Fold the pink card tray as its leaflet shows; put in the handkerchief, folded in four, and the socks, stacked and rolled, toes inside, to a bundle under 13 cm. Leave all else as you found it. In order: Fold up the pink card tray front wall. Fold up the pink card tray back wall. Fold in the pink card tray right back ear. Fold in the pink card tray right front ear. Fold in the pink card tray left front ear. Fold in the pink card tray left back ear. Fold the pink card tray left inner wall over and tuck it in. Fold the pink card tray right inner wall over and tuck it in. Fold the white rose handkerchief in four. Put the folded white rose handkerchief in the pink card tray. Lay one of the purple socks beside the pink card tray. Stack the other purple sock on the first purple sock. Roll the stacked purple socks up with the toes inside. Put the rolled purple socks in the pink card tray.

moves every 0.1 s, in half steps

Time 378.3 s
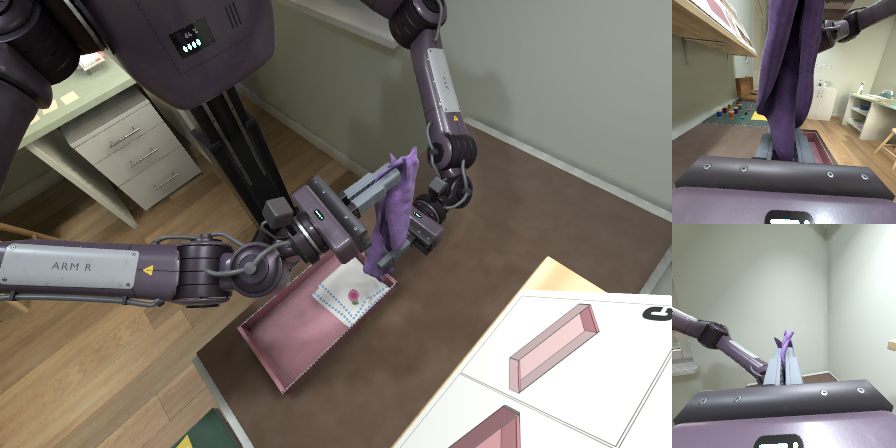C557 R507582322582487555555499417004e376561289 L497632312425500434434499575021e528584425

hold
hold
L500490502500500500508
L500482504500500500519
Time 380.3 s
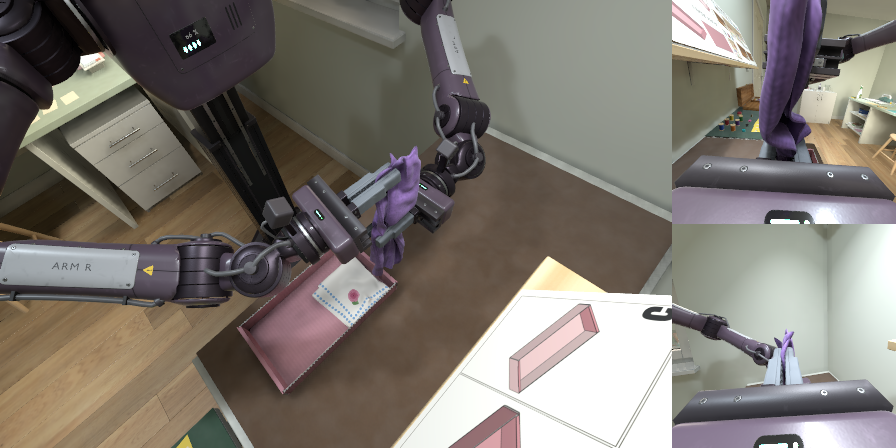C557 R507582322582487555555499417004e376561288 L498611312425500434434499575015e534577432

L498498502500500500497
hold
hold
L498502500
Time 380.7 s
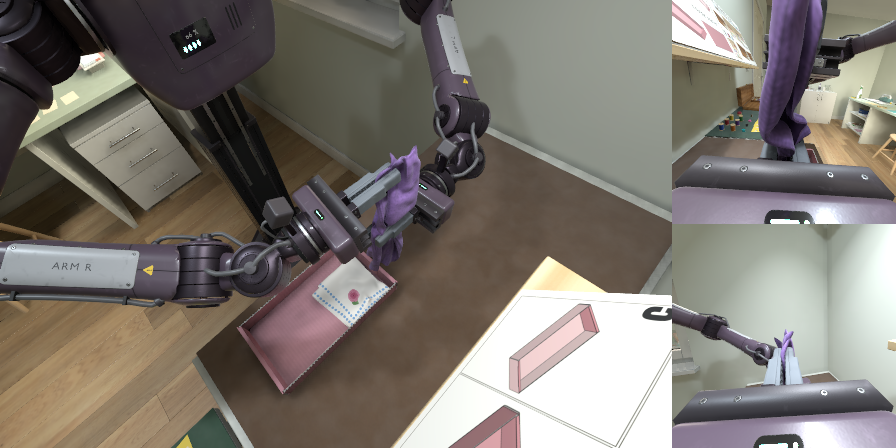C557 R507582322582487555555499417004e376561288 L498611312425500434434499575012e534577432

L498506500
L496510500
L496512500500500500503
L494514500
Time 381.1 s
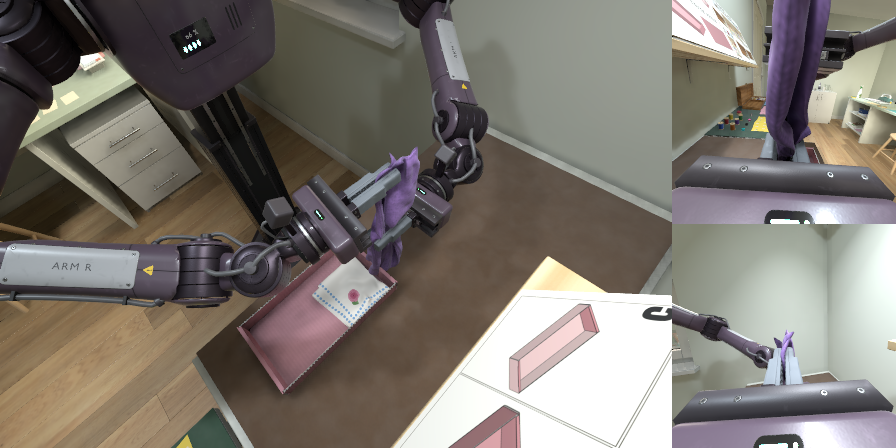C557 R507582322582487555555499417004e376561288 L497614312425500434434499575012e533578431

L494516500
L494516500
L494516498500500498503
L496516498500500498497
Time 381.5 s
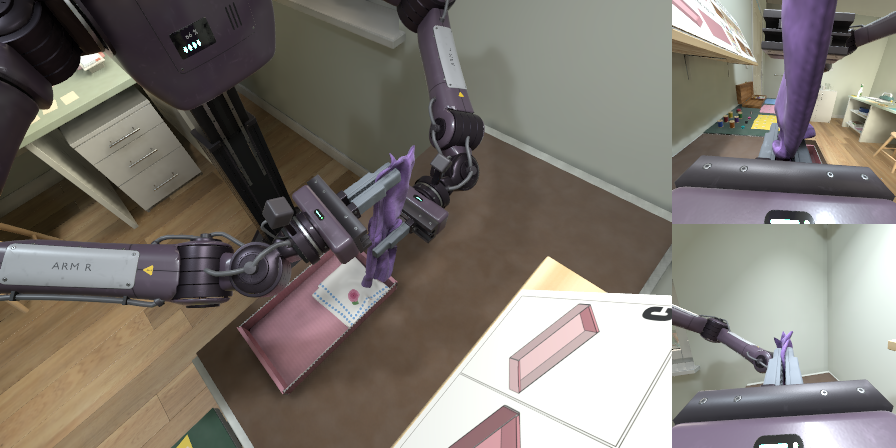C557 R507582322582487555555499417004e376561288 L496618311425501434434500575015e532579429

L496518500500500500500
L494518500
L494516500500500500496
L494516500
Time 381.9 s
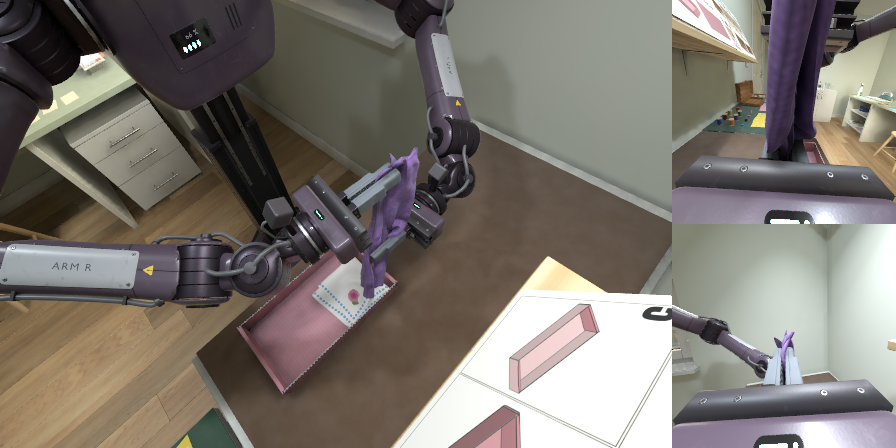C557 R507582322582487555555499417004e376561288 L495622310425501434434500575011e531581427

L496518498500500500503
L496516498
L494516500
L494518500
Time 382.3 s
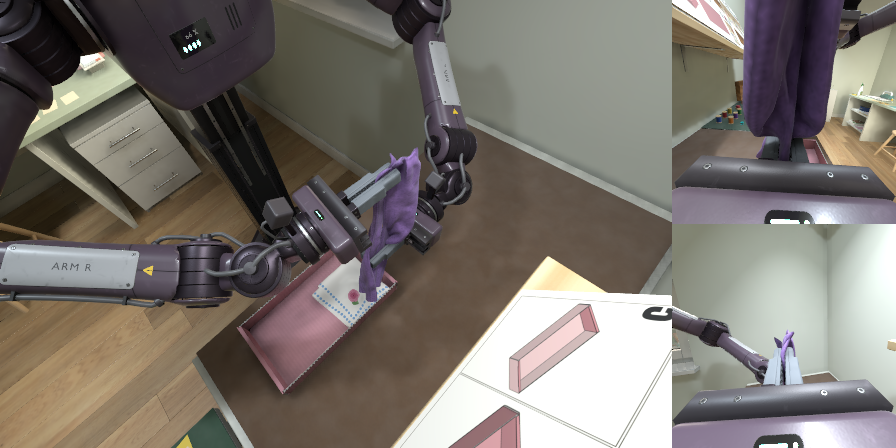C557 R507582322582487555555499417004e376561288 L494626310425501434434499575014e529582425

L494518500
L494516500
L496516500
L498514500
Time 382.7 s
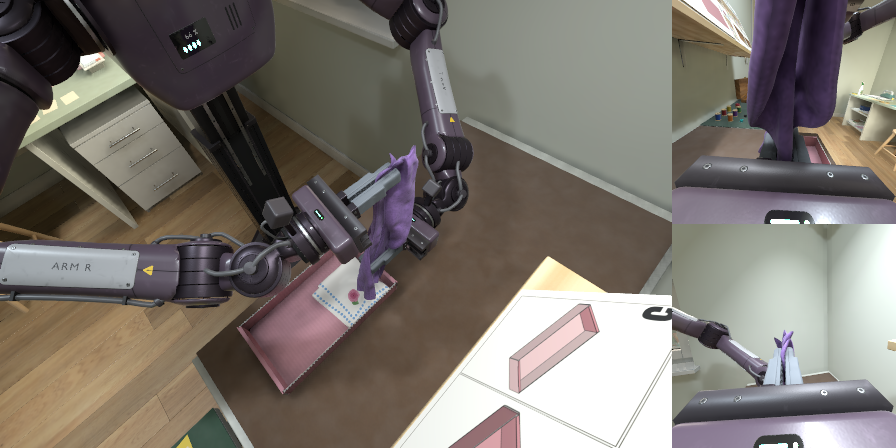C557 R507582322582487555555499417004e376561288 L494630309425501434434500575014e528584423

L496512500
L496510500
L498506500
hold
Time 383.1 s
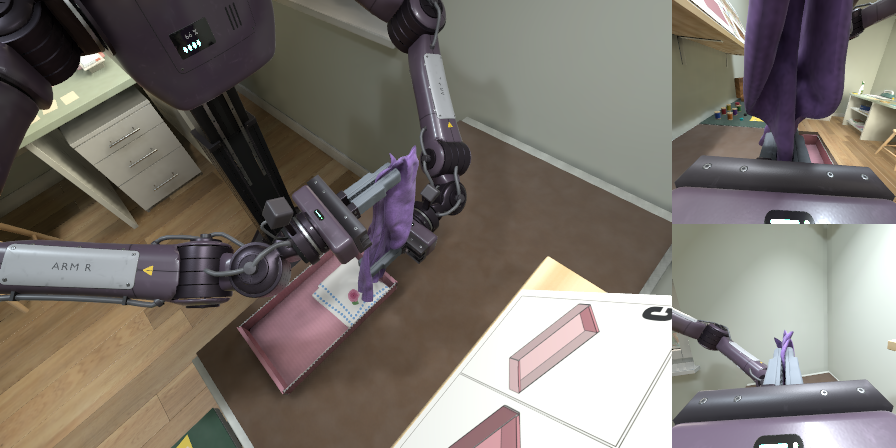C557 R507582322582487555555499417004e376561288 L493633309425501434434499575014e527585422

L498498502
hold
hold
hold
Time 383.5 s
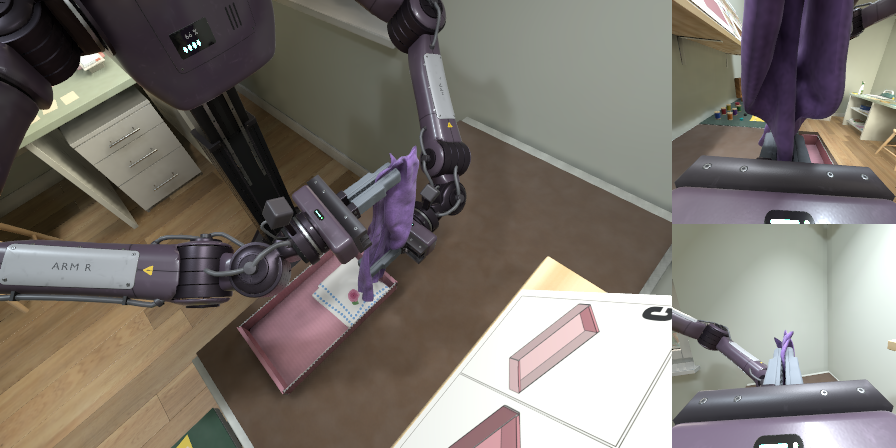C557 R507582322582487555555499417004e376561288 L493632309425501434434500575014e527585422

hold
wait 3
L500498502500496500504
L500498502500490500510
L500500502500486500500
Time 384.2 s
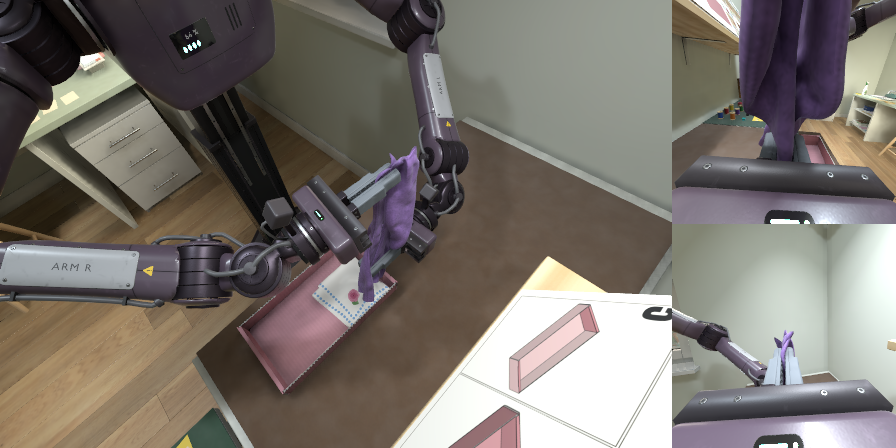C557 R507582322582486555555499417004e376561288 L493632308427501431431500573014e527586424

L500500502500484500518
L502498498498482500500
L504498498500478500508
L504498498500476500500
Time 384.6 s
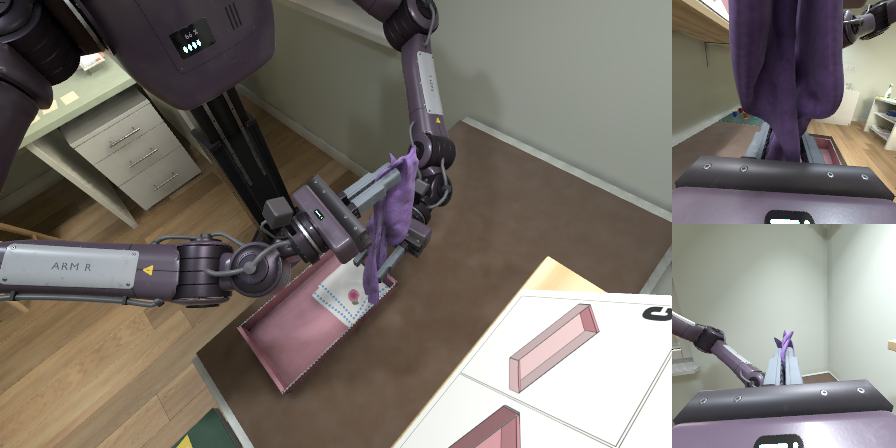C557 R507582322582487555555499417004e376561288 L494633308436500423423500564038e525589431

L504498498500476500505
L504500498500476500500
L504500498500478500500
L504500496498478500500
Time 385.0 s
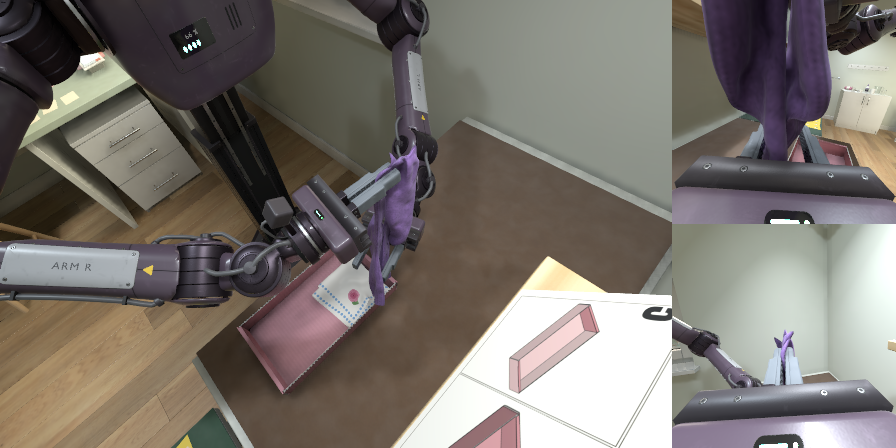C557 R507582322582487555555499417004e376561288 L495633307453501412412500547045e522593437

L504500492498476500500
L500500488500478500500
L496500486500482500500
L493500484500484500500
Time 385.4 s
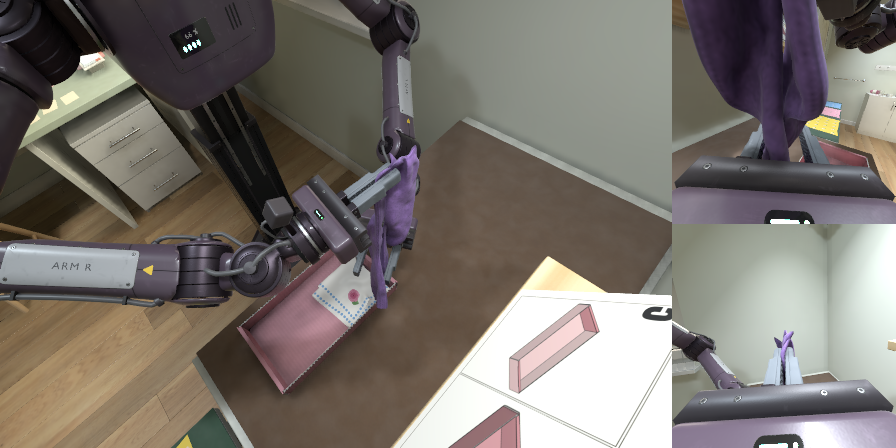C557 R507582322582487555555499417004e376561288 L495633304467500405405500533045e518597439

L493502484500486500500e486510486
L493502484500492500500
L493502484500496500497
L493504484
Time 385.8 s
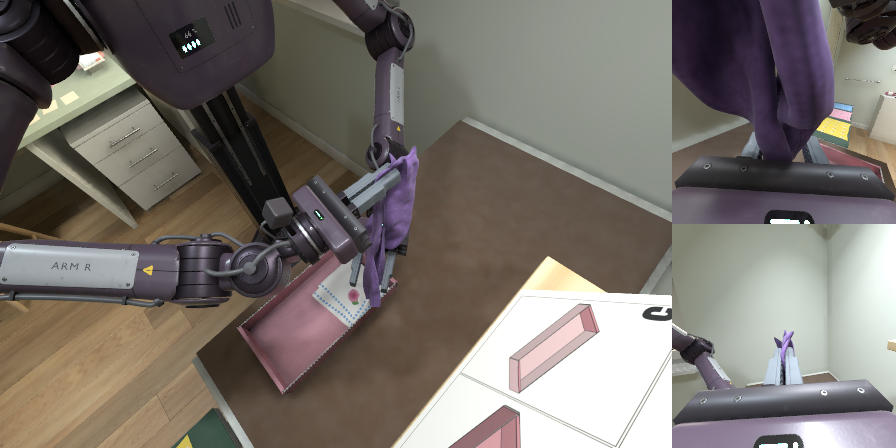C557 R507582322582486555555499417004e376561289 L494634300474501403403500526045e515599436

L494506486
L494506488
L494506492500500500492
L496506494
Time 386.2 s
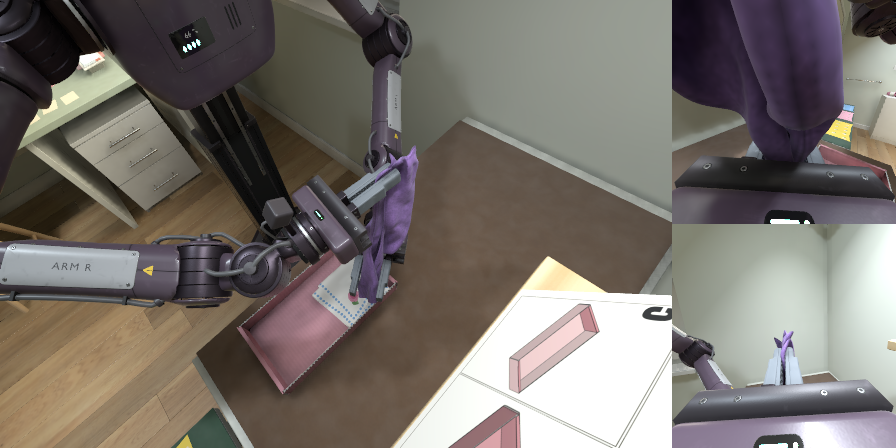C557 R507582322582486555555499417004e376561289 L493636297474500403403500526037e513600433

L498504496500500500497
hold
hold
L500498502500500500490
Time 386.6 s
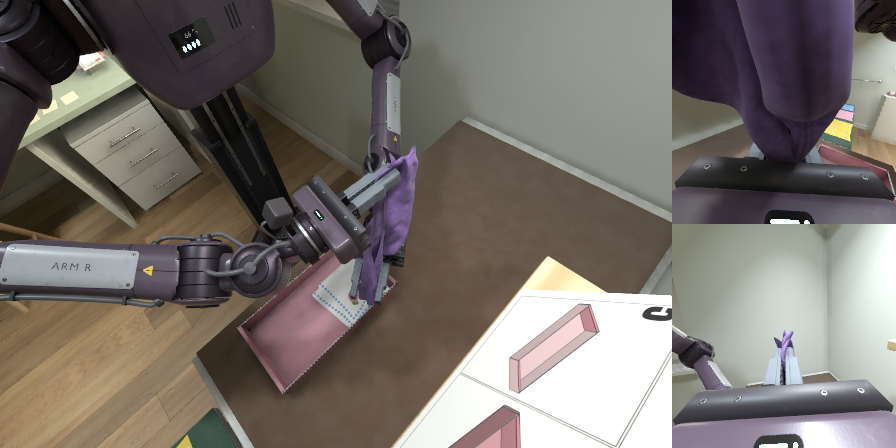C557 R507582322582486555555499417004e376561289 L492636296474501403403500526034e513600432

L500498502500498500490
L500498502500498500495
hold
L498498502500500500497
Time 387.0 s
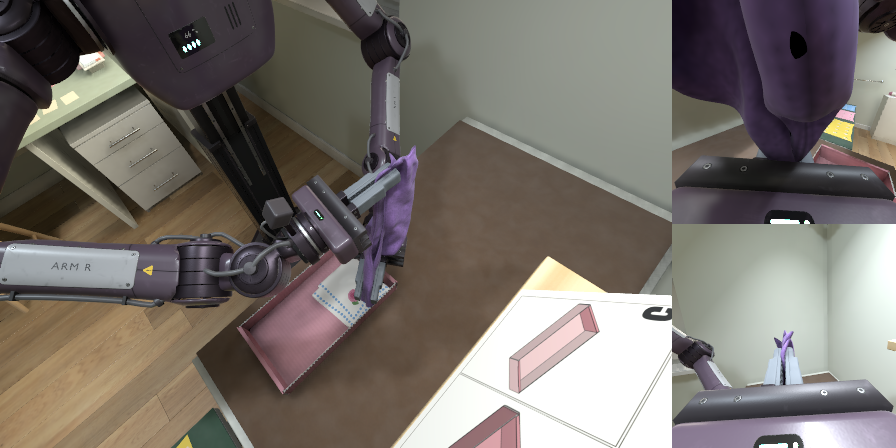C557 R507582322582486555555499417004e376561289 L492636296475501403403500525019e513601432

hold
hold
hold
R500494504 L500492504494500500500
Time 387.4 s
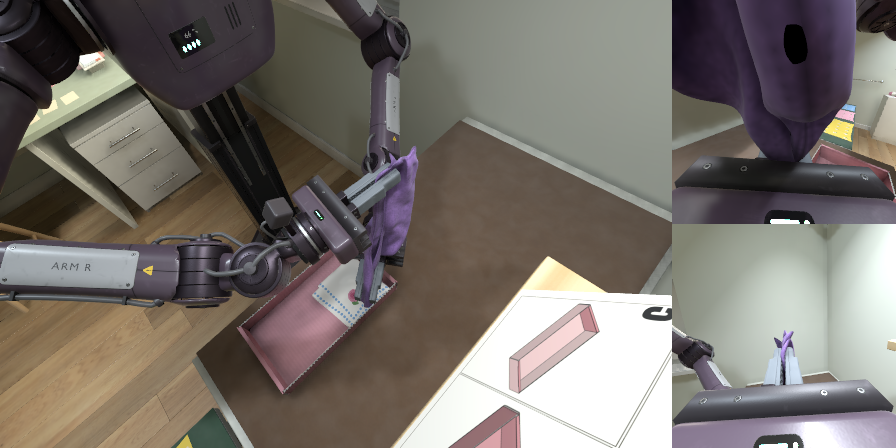C557 R507582322582487555555499417004e376561289 L492636296475500403403500525016e513601432

R500490504 L500486504490500502500
R498488502 L500482502488500504503
R498484502 L500478502486500504500
R500482502 L500474504482500503500
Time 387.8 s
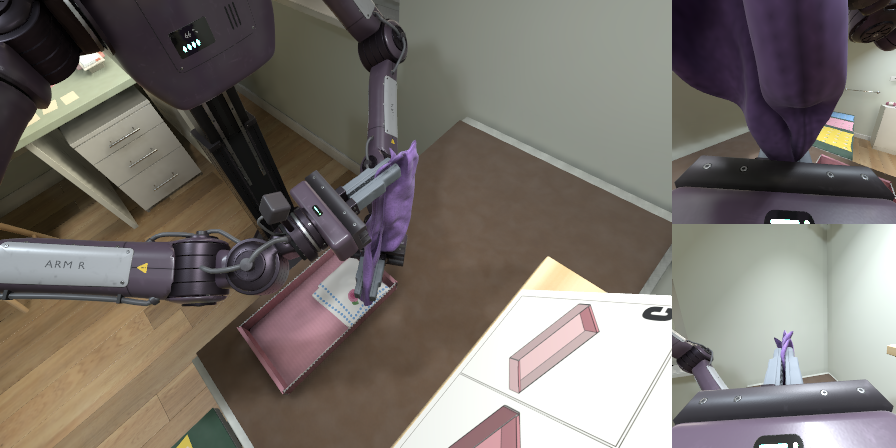C557 R507579322583486555555499417004e376561288 L492632296475490404403500525016e511602432

R500482504 L500470504482500503500
R498482504 L500470504482500505500
R498480504 L500470504480500505497
R500480502 L500472506480500505500
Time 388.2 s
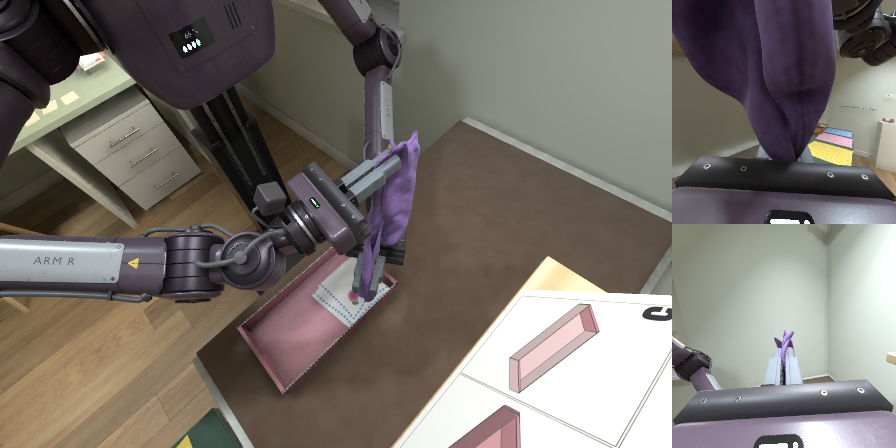C557 R507575322582486555555499417004e375559288 L492626296476475406403500525019e508604431

R500482502 L500472506480500505500
R500484504 L500474504482500503503
R500486504 L500478504486500504500
R498490504
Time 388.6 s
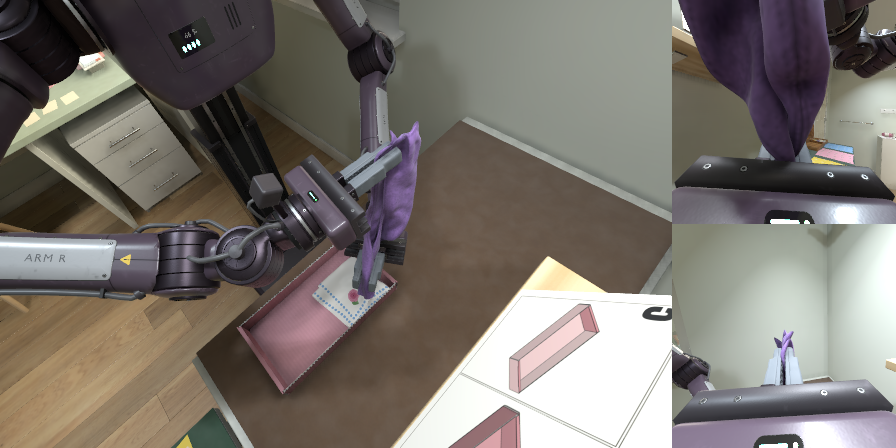C557 R507572322582486555555499417004e374558288 L493621296477463410403500525016e504606429

L500496504
R500498502 L500498504
hold
hold
hold
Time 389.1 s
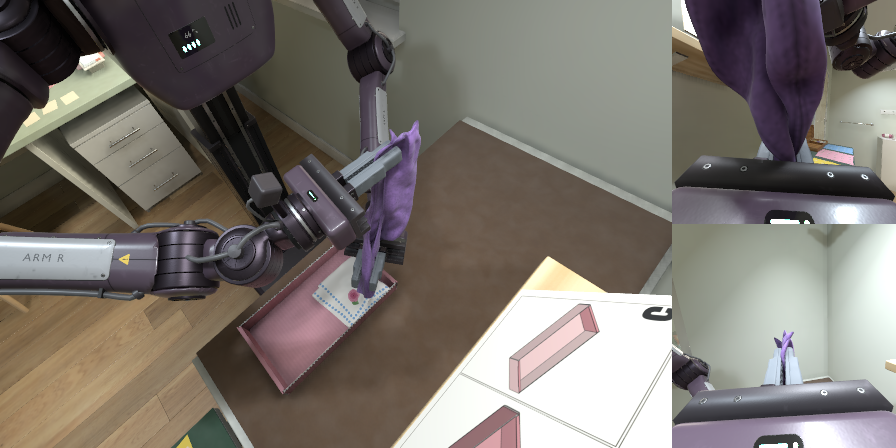C557 R507572322582486555555499417004e374558288 L493621297477463410403500525018e504606429

hold
hold
R502500506
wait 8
L500498502500500500491
L500498502500500500491
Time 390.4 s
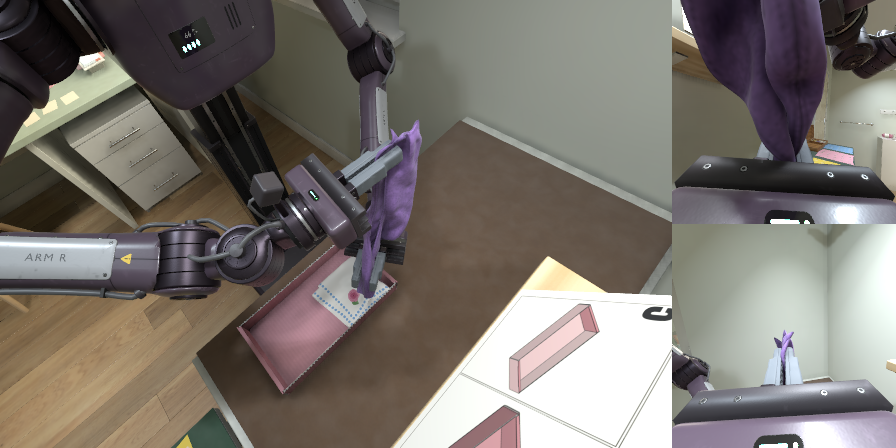C557 R508572322582486555555499417004e375558288 L493621297477463410403500525018e504606429

L500498504500500500491
hold
hold
L498498502498500500495
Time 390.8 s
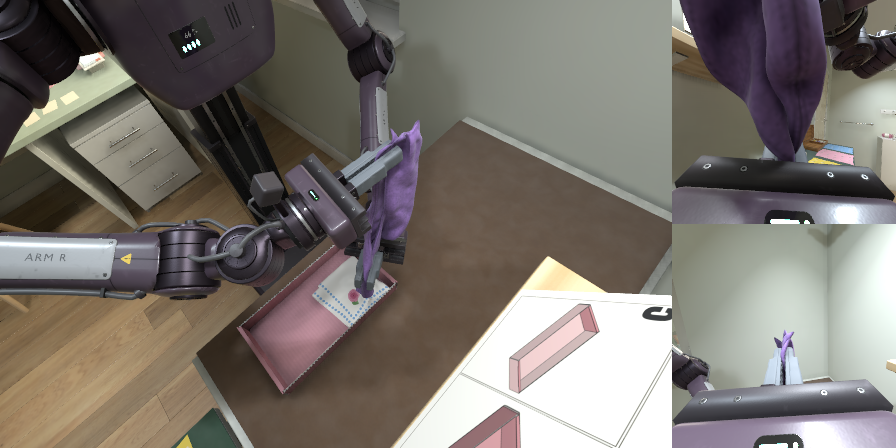C557 R508572322582486555555499417004e375558288 L493621297477463410403500525009e504606429

hold
hold
hold
hold
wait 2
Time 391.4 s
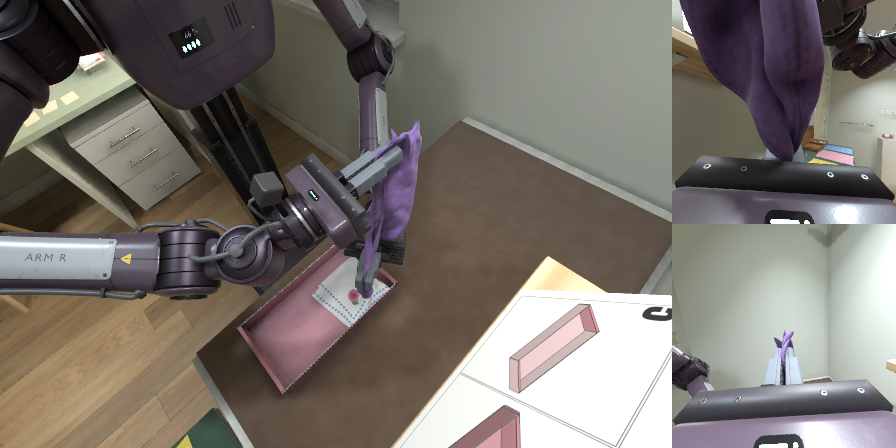C557 R508572322582486555555499417004e375558288 L492621297477463410403500525005e504606429

L500498502500500500490
hold
L502496502
hold
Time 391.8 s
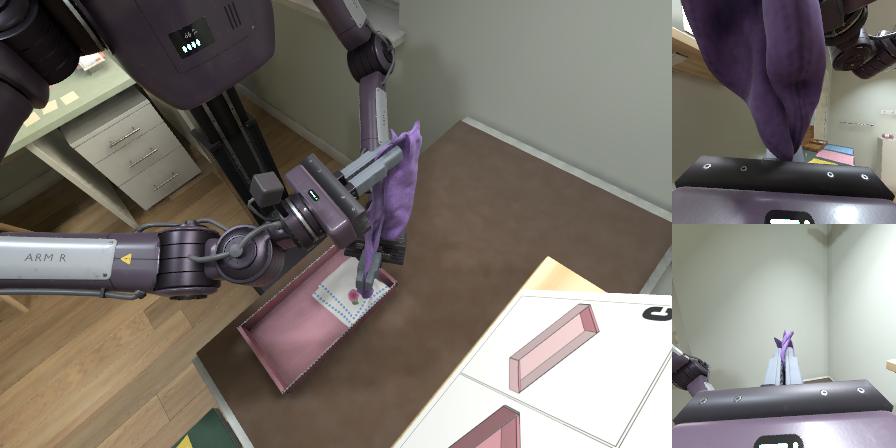C557 R508572322582486555555499417004e375558288 L493621296477463410403500525004e504606429

hold
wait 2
R498500506502500502500 L500500508504506498500
R498502508 L500504514506510494500
R500504510502498502500 L501508518508514492500
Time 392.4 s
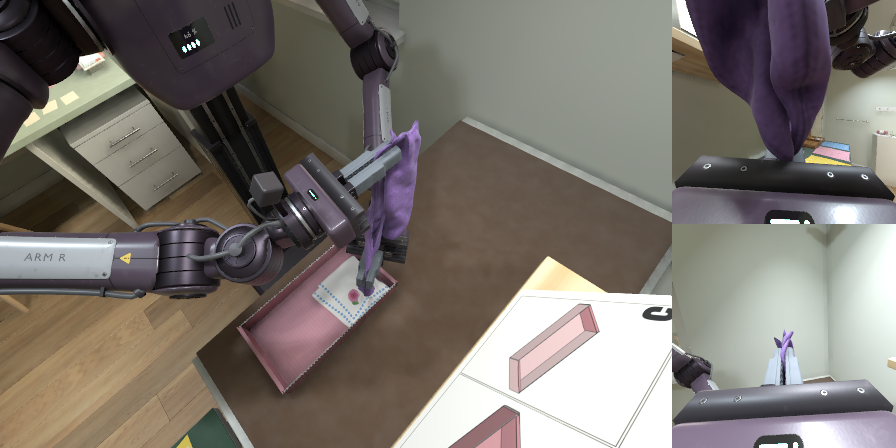C557 R507573322583487555555501417004e374558288 L493621298473466410404501529004e507604430

R498504512502498504500 L503510520510516490500
R498506514504498506500 L503512524512520486500
R495508516506496508500 L503516526515524484500
R495510516510496510500 L505516526515526484500
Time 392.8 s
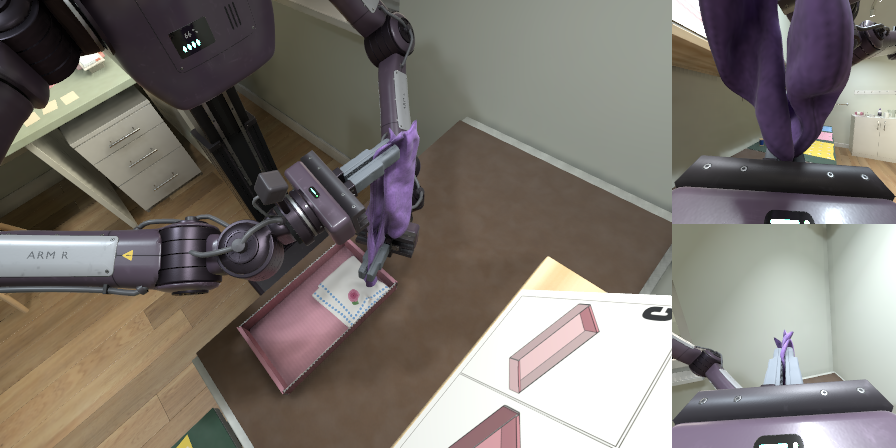C557 R507574325582489556557506418004e374558288 L494625302457478413410506543004e516598432

R495510516510498510500 L507516526513526482500
R495512516512498512500 L509518524511526480500
R495514516514496514500e506498498 L511518520509524478500
R495514516517496519500 L513516516507522478500
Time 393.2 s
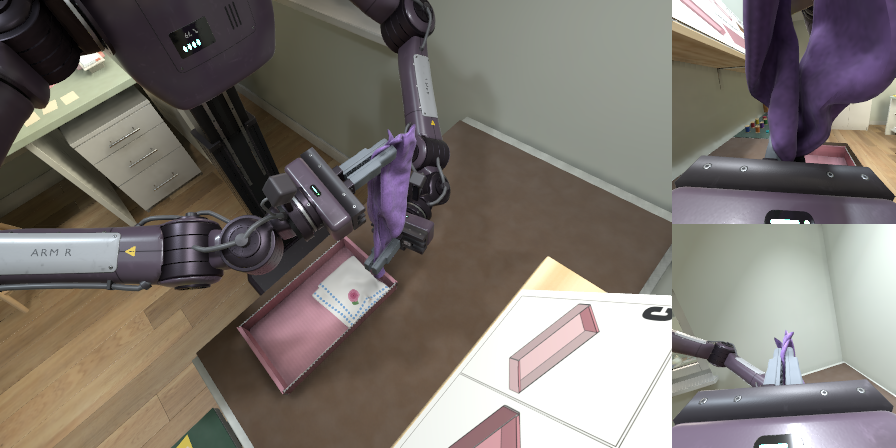C557 R506577328582491557557519420004e374559288 L496629307439493421421514560004e525589430

R495512516521496521500 L514514512505520480500
R495514516525496521500 L514512508501516480500
R496512514525496521500 L512508504497512482500
R496510512523496521500 L510504500494510486500
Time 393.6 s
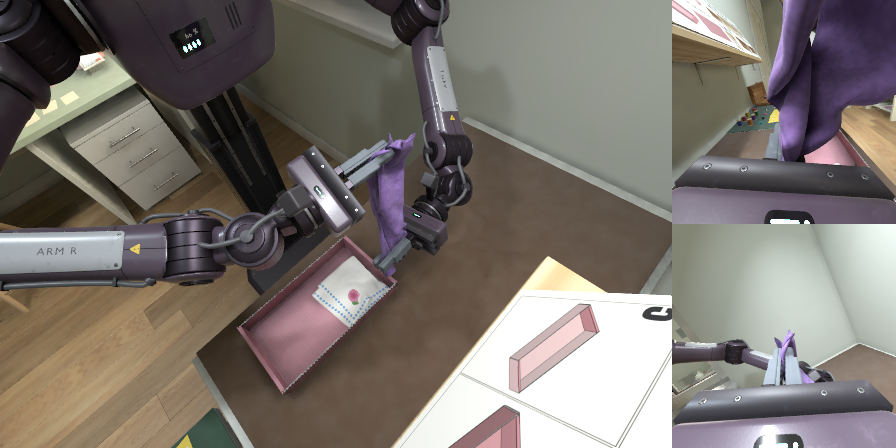C557 R506581331581494558554543428004e374560288 L500632309430503429432525569004e529583425

R498510510523498521500 L508502498494508488500
R498510510525498521500 L508500496492504490500
R496508510525498519500 L510500494492502492500
R496508508525498519500 L510498492490502492500
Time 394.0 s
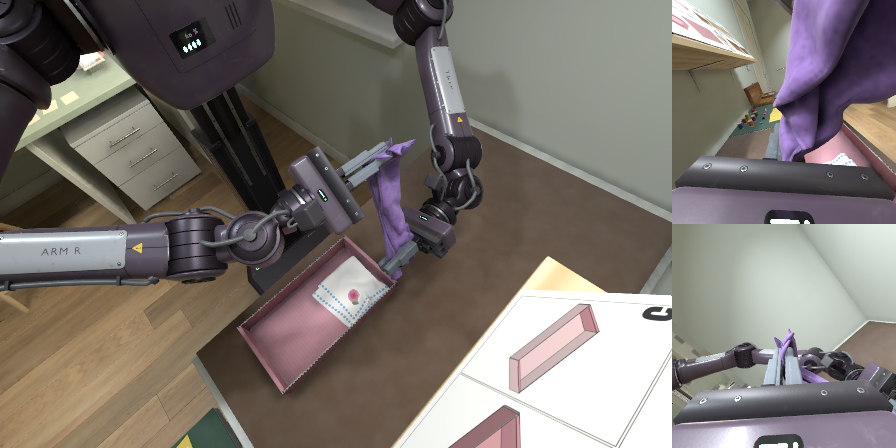C557 R505583332581496558547563439004e374562289 L502633308427505432437534570004e529581421

R498510508525498521500e506504500 L508496492488502492500
R498508508525498521500e508504500 L508494490488502492500
R498508508525498521500e506504500 L510492488488502490500
R498510508525498521500 L510492490486502490500
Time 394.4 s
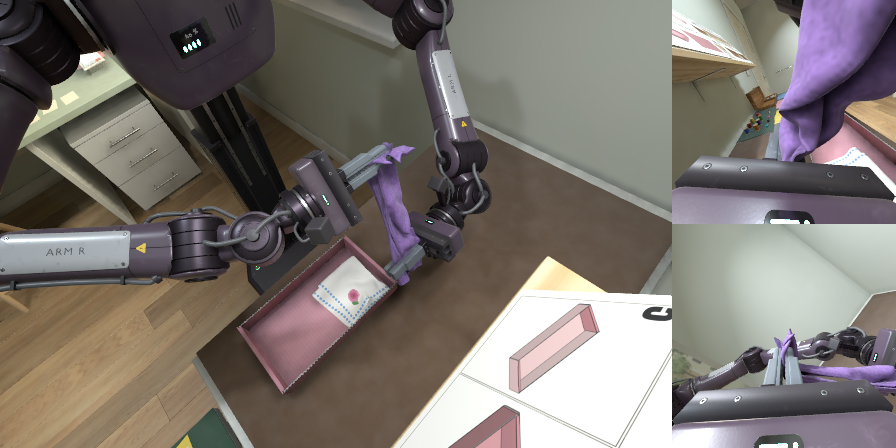C557 R505585333581497559538579452004e374563289 L504632305426504433440542568004e529580417

R498508506525498519500 L510492492486502490500
R498508506525498519500 L510492492486502490500
R498510508525500521500 L512488490484502487500
R498510508525500521500 L510484490482502487500
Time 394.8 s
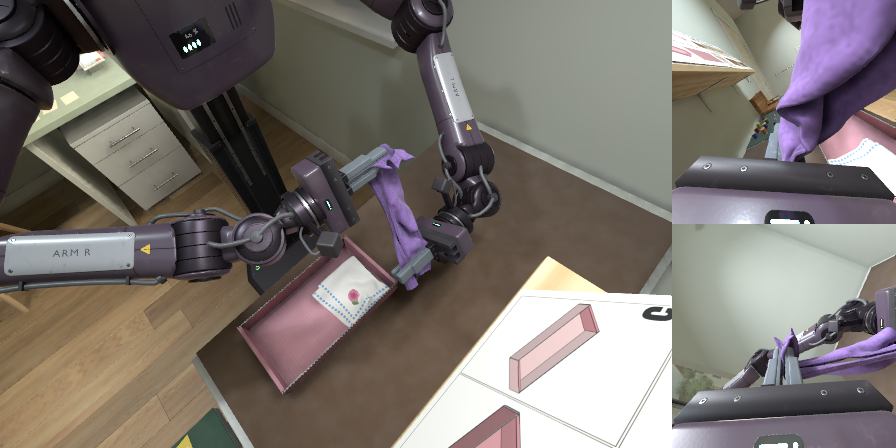C557 R505588335581498559523593472004e374565290 L507630302425503434446556563004e528580413

R496510506525498519500 L512480490480500485500
R496510506523498521500 L514476488481500483500
R498512506523500521500 L516472487479502483500
R498512506525500519500 L516468487477502483500
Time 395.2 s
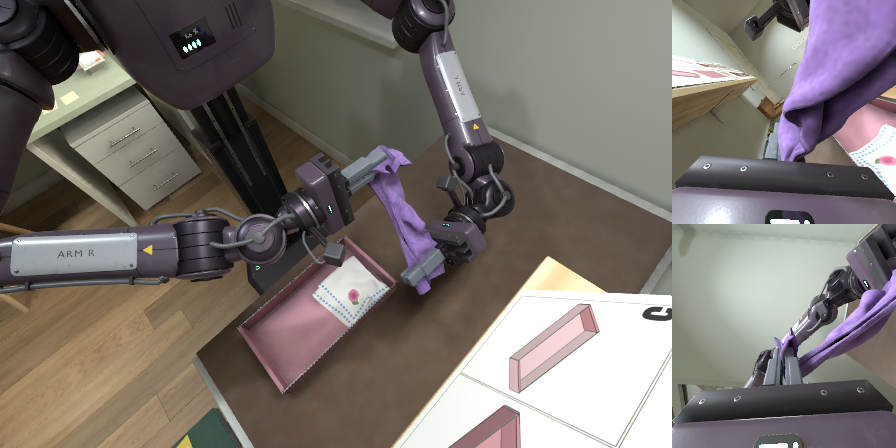C557 R505590336581499559508599491004e373567291 L511625299425501434454571554004e527578410

R498512504525500519500 L514464486477502481500
R498512506523500519500e508504500 L514458488475500479500
R498512506521500519500 L514456490475500479500
R500512506521498517500 L512454492475502479500
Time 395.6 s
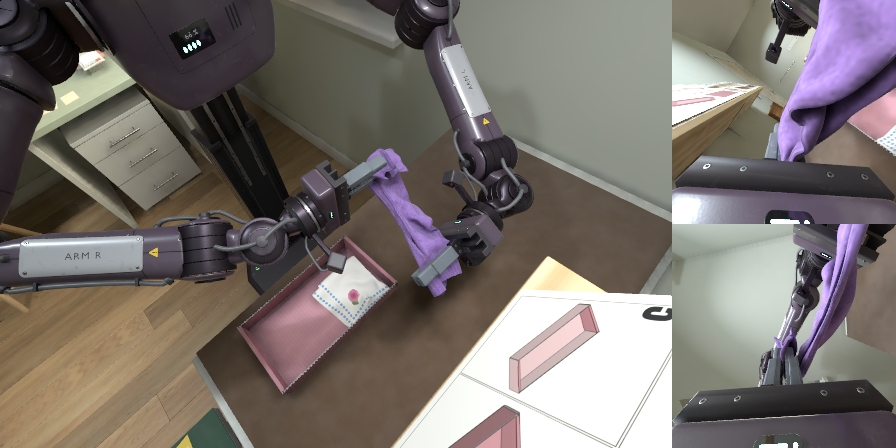C557 R504593336581500559493599509004e374568291 L515617296424500435467586539004e529574408

R500512506521500517500 L510454494475502479500
R498512504520500515500 L508462498479500481500
R498510502518500513500 L504470502482500485500
R498506502514500510500 L500476504484500487500
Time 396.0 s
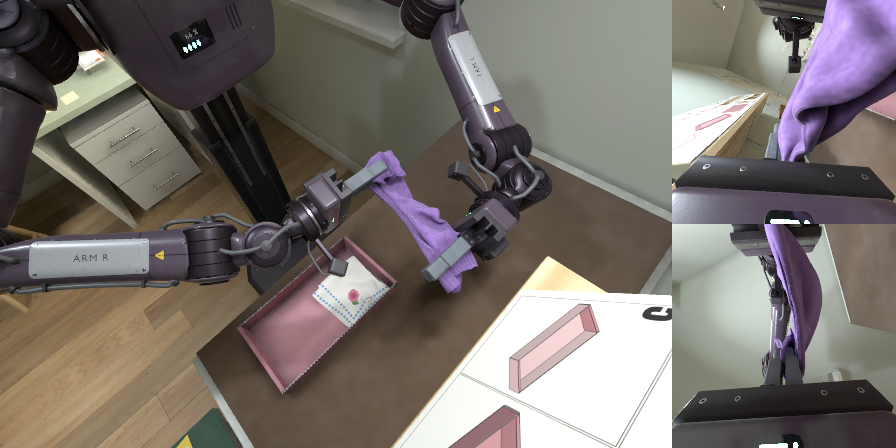C557 R504596337580500560482595525004e374570292 L517609295424500435480595524004e531570408

R498504502510500508500 L500484504488500490500
L500490504
hold
L498496502498500500500
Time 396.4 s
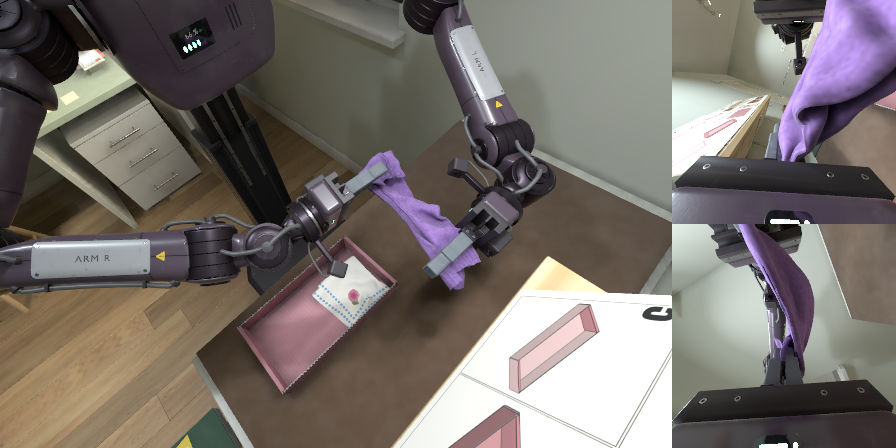C557 R504597336580500560478593529004e374571292 L517607295424500435484597519004e532569409

hold
hold
L498498504
R498500504502500502500 L498496504498500498500
R498502504506500504500 L500490506494500494500
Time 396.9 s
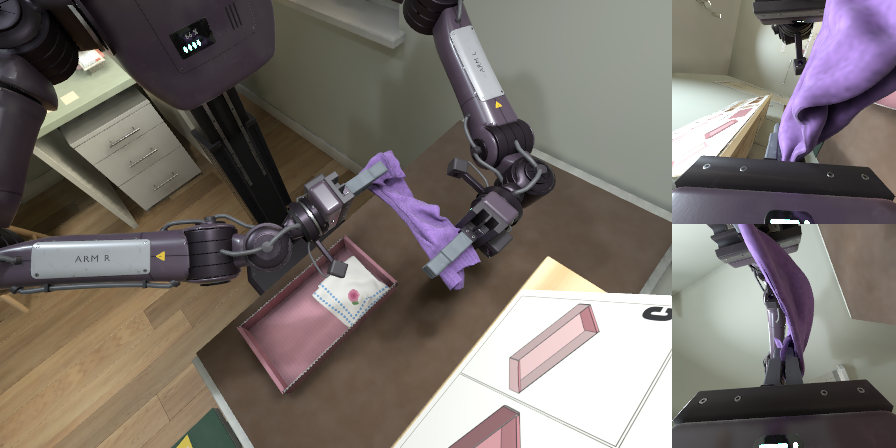C557 R504597337580500560478593529004e374571292 L517607295424500435485597518004e532569409

R500506502510500506500 L500482506490500492500
R500506502512500508500 L498478508486500488500
R500508502514500510500e500524512 L498476510482500485500
R500510502518500513500e495544524 L498470512479500483500
